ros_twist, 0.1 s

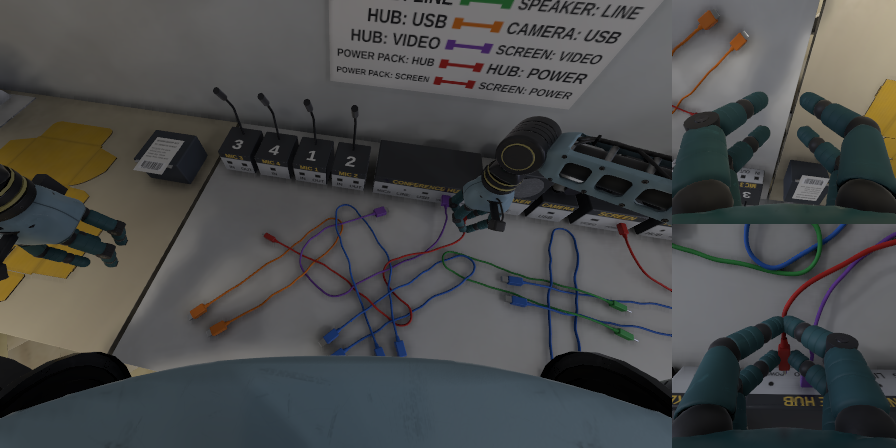R 420 -290 58, -1 1 -100, 16 99 1, 0, tips 19 -5 130, 19 5 131, -19 11 130, -19 -10 130. L 290 368 190, 0 0 -100, 0 100 0, 27, tips 18 21 131, 19 -22 131, -19 -21 131, -19 21 131. Base. Head 0 60. Camera 118 0 570, 50 0 -87, 0 -100 0

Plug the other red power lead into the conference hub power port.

right_twist: {linear: {x: 0.032, y: -0.033, z: -0.031}, angular: {x: 0.00, y: 0.03, z: -0.06}}
right_gripper: {position: 0.000}
right_thumb: {thumb_x: 0.000, thumb_y: 0.000, thumb_z: 0.000}
right_index: {index_x: 0.000, index_y: 0.000, index_z: 0.000}
right_middle: {middle_x: 0.000, middle_y: 0.000, middle_z: 0.000}
right_ring: {ring_x: 0.000, ring_y: 0.000, ring_z: 0.000}
left_twist: {linear: {x: 0.000, y: 0.000, z: 0.000}, angular: {x: 0.00, y: 0.00, z: 0.00}}
left_gripper: {position: 0.027}
left_thumb: {thumb_x: 0.000, thumb_y: 0.000, thumb_z: 0.000}
left_index: {index_x: 0.000, index_y: 0.000, index_z: 0.000}
left_middle: {middle_x: 0.000, middle_y: 0.000, middle_z: 0.000}
left_ring: {ring_x: 0.000, ring_y: 0.000, ring_z: 0.000}
cmd_vel: {linear: {x: 0.000, y: 0.000}, angular: {z: 0.00}}
head: {pan: 0.00, tilt: 0.00}
